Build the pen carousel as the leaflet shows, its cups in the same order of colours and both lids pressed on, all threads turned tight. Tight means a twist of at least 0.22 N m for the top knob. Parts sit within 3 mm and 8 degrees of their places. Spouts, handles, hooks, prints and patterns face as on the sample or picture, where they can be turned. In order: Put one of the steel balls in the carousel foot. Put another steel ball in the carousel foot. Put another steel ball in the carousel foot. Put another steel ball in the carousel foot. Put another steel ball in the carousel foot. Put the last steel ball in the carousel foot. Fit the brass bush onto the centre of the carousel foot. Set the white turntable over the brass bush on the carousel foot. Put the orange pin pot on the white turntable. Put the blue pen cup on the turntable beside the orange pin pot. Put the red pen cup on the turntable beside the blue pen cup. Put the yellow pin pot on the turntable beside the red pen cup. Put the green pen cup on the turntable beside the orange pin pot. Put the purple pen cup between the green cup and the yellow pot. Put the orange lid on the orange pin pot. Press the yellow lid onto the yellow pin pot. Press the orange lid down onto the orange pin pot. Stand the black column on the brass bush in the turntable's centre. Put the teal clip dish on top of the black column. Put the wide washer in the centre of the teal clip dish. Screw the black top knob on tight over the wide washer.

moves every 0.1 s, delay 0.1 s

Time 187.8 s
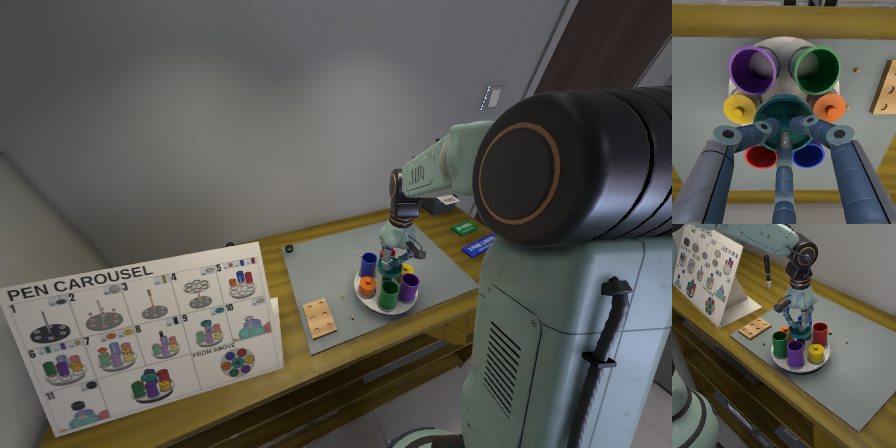C539 R540625360499600499401499515014t500486647i514508647m487508647e542519286

Rt500492499i506503499m494503499
Rt500493500i505503500m494503500
Ri503502500m496502500
hold
R500497500
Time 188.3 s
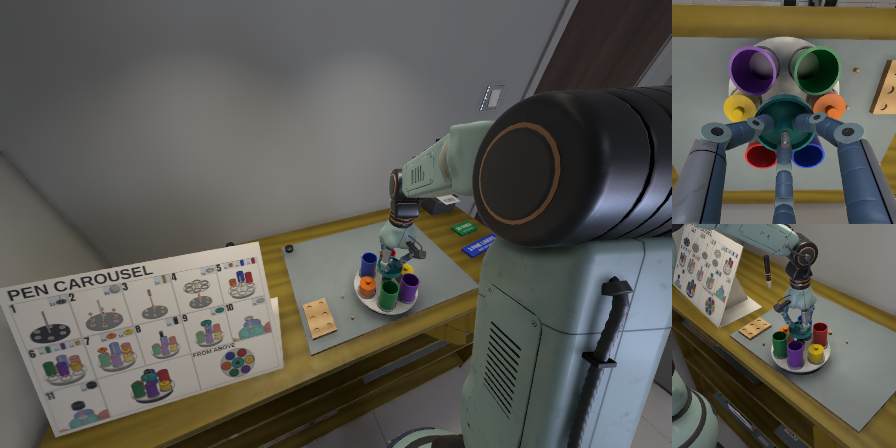C539 R540625360499600499401499515028t500478646i520511646m481511646e542519286

R500492500
R500484500
R500477500
R500477500
R500483500
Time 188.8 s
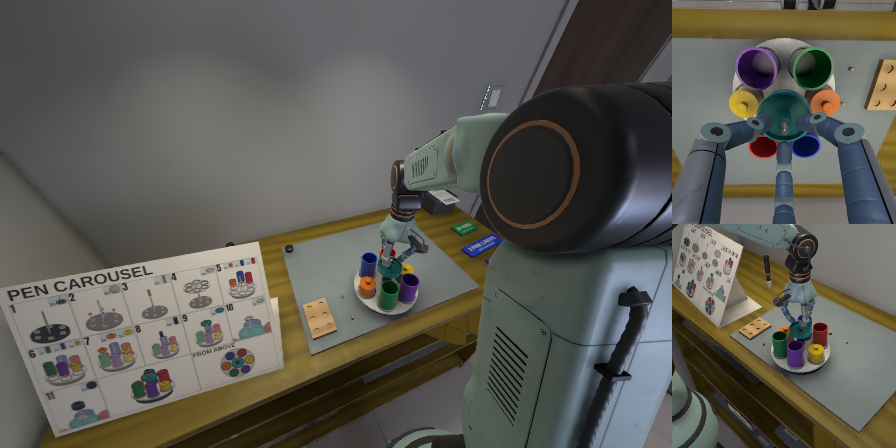C539 R540618360499600499401499515029t500478646i520511646m481512646e543518283

R500491501
hold
hold
hold
Rt500497501i502502501m497501501
Rt500483505i515509505m485508505
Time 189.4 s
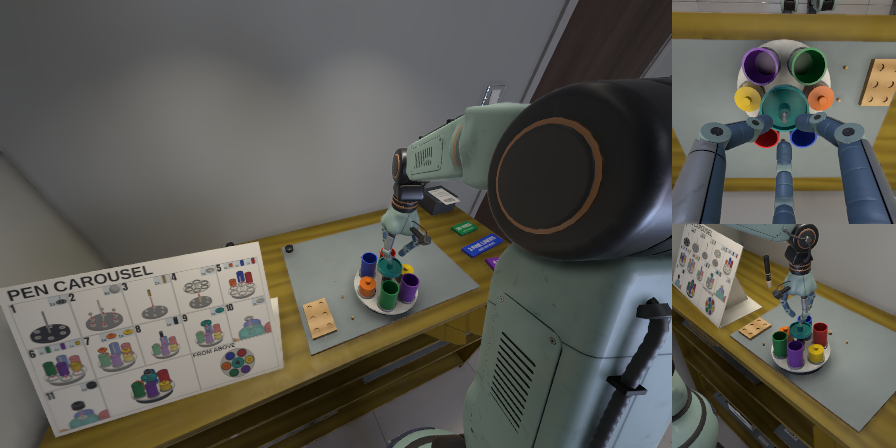C539 R540614360499600499401499515029t500478646i520511646m481512646e543517281

Rt500463505i533519505m467519505
Rt500453500i543525500m457525500
Rt500459495i536521495m464521495
Rt500477495
Rt500490497
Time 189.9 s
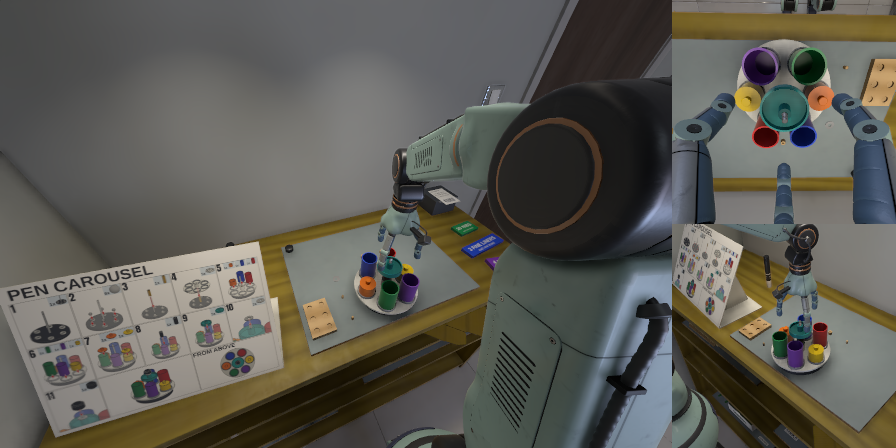C539 R540614360499600499401499515127t500428650i562536650m438536650e543517281

hold
hold
R498495500t500511501i491495500m509495500
R494491501500498500500t500513500i490494500m510494500
R485491505500495500500t500511500i491494500m510494500
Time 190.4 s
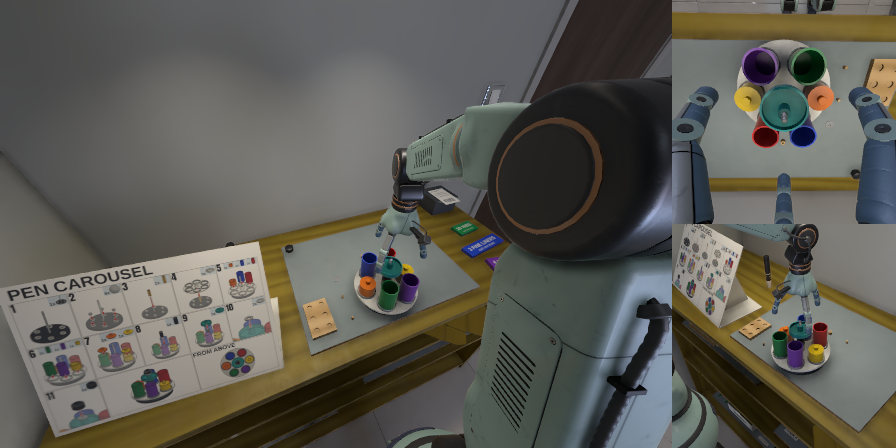C539 R540613360499600499401499515141t500421647i568539647m432539647e543517281

R476495508500493500500t500507499i491495499m509495499
R471500509501492500500t500505500i491495500m510495500
R470505509501491500500t500505500i491495500m510494500
R471509509500491500500t500506500i490494500m511494500
R472511508500492500500t500507500i490494500m510494500
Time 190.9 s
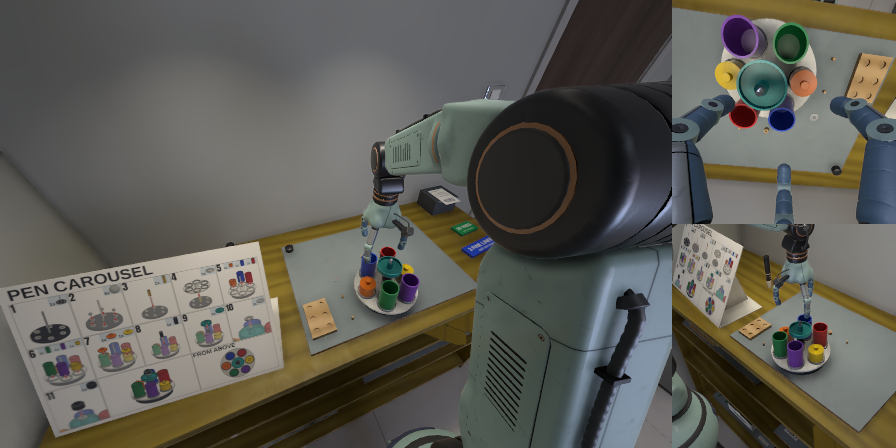C539 R528611364500600500400500502106t500436647i552530647m449530647e540518284

R473513508501492501500t500508500i490494500m510494500
R474515508501492501500t500508500i490494497m510494495
R475517508500492500500t500509499i490494492m510494491
R476518508500493500500t500509500i490494489m511493487
R477520507501493500500t500510497i490494489m510494490
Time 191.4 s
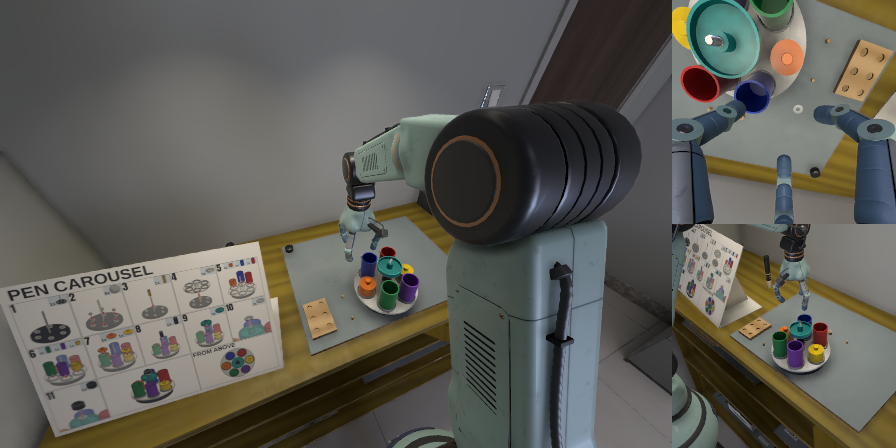C539 R513618369500600500401500486072t500448647i536521643m466520642e534523292

R479522506501494500500t500512492i490494493m509495495
R482524505500495501500t500512489i497498497m503498499
R485526504500495501500t500512489i496498499m503498500
R488528503501496500500t500510494
R492530502501498500500t500507497
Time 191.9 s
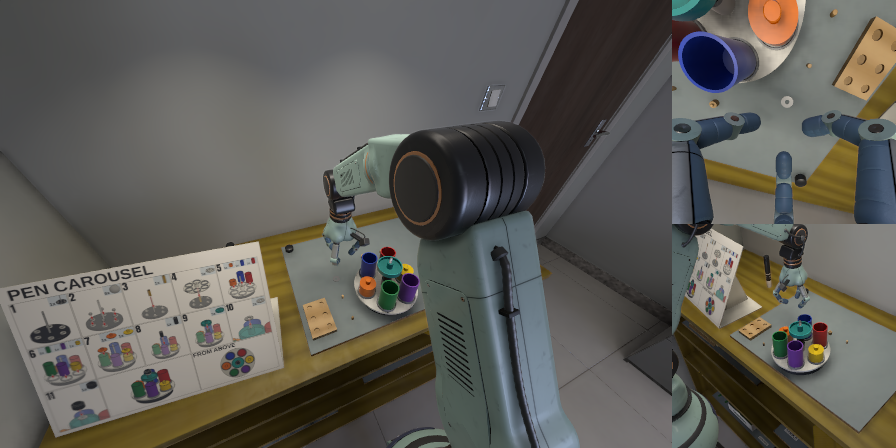C539 R502632372500600500403500475041t500469634i524514633m477513633e528529301

R496530501t500498503i498499499m503499499
R499531500t500497502i494497497m506497497
R500529500t500499499i499500500m500501500
R500526500t500505497m498501501
R500519500
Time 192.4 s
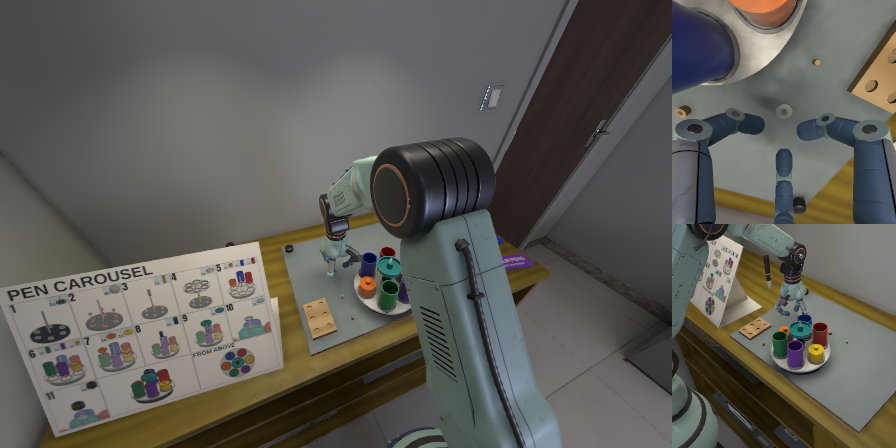C539 R500649373500600501403500474034t500471634i520512631m480512632e525535308

R500512500
hold
hold
R500500500i501500500
hold
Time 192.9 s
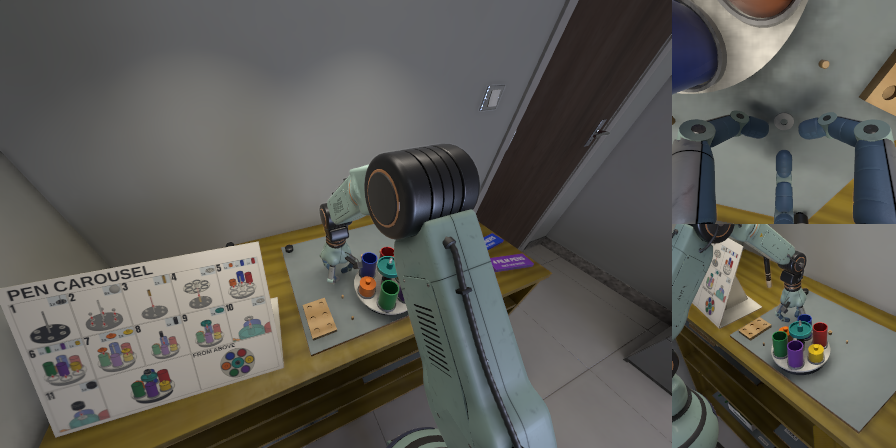C539 R500653373500600501403500474034t500475632i522513632m478513633e524536309

R500501500
R501505500500499500500
R501509500
R500511500
R500512500
R500512499
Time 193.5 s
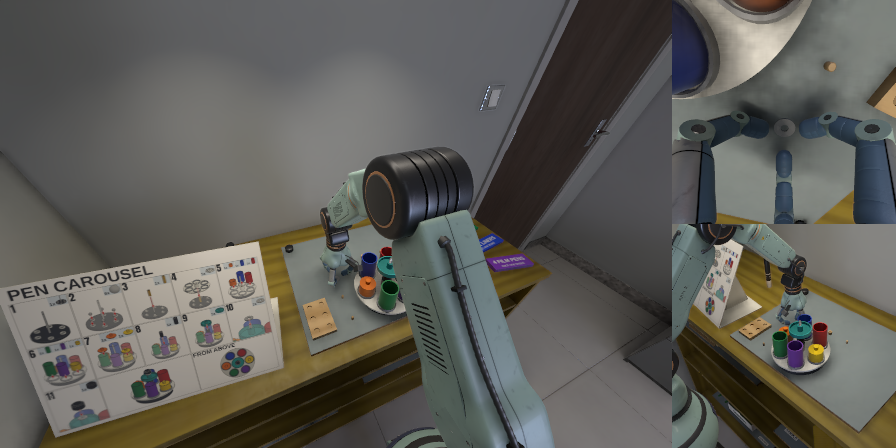C539 R500657373500600501404500473035t500475632i522513632m478513633e524538311

R500509500
R500505500
hold
hold
Rt500505500i496498500m504498500
hold
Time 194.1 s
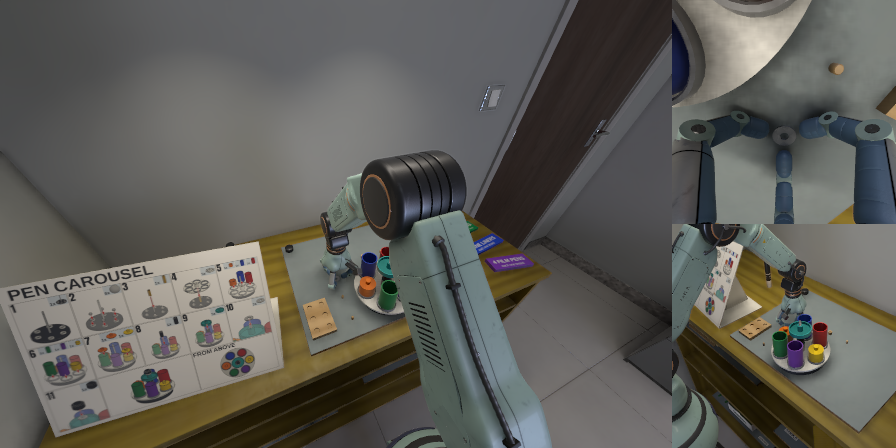C539 R500660373500600501404500473034t500475632i522513632m478513632e523540312

hold
Rt500503500i496498500m504498500
Rm504498501
Rt500503500i496498500m504498500
Rt500503500i496498500m504497500
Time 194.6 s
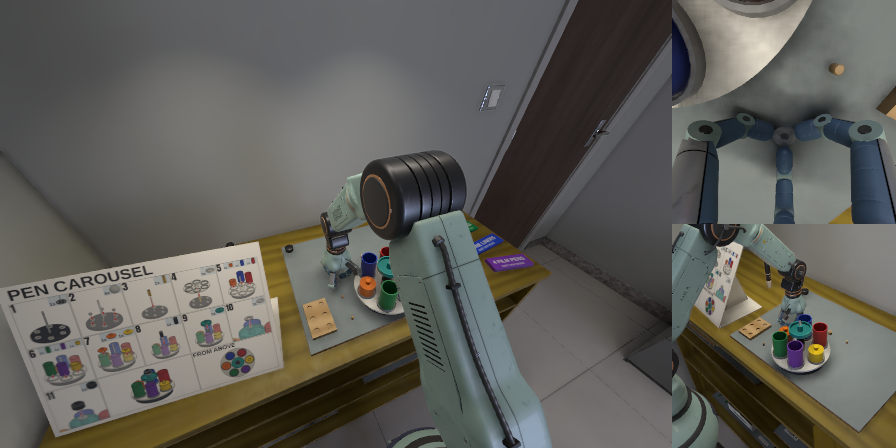C539 R500660373500600501404500473023t500480632i517510632m483510632e523540312

Rt500504500i496498500m504497500
Ri496498500m504497500
Rt500500499i498498498m502498498
Rt500503497i494496495m506496495
Rt500507495i490494492m510494492
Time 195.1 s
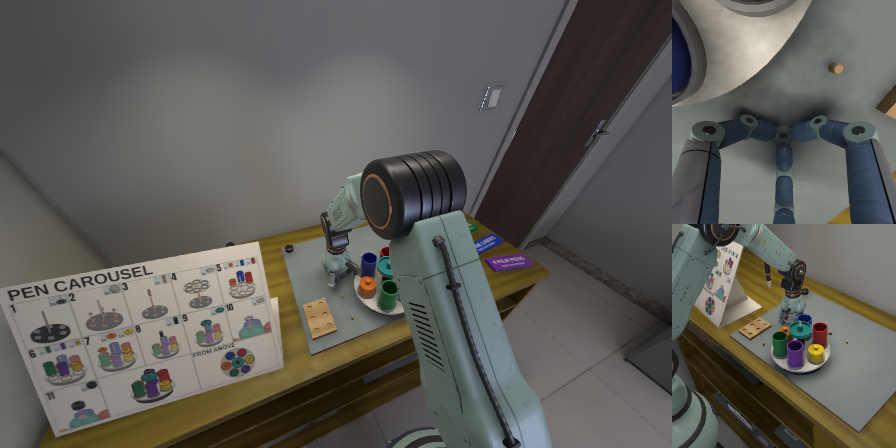C539 R500660373500600501404500473018t500483633i514509633m486508633e523539312

R500497500m511494493
R500488500
R501475500
R502461500
R505453498
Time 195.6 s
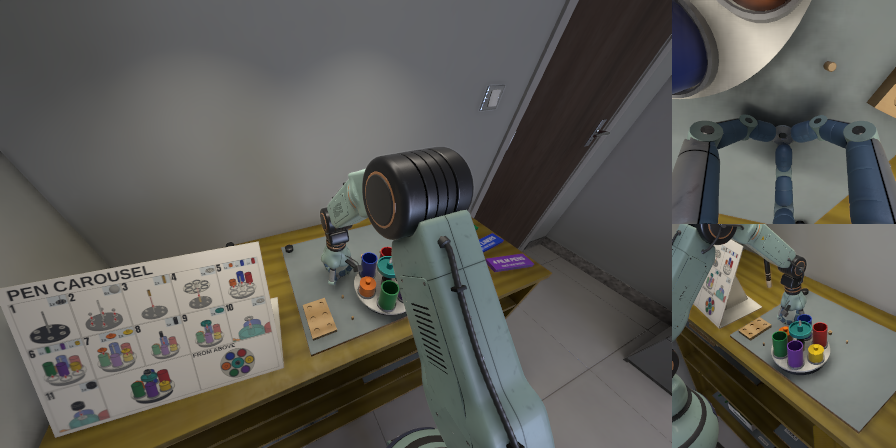C539 R501653373500600501404500473018t500482632i514508632m486508633e525535308

R511451497
R518455495
R525459492
R531464490
R536468489
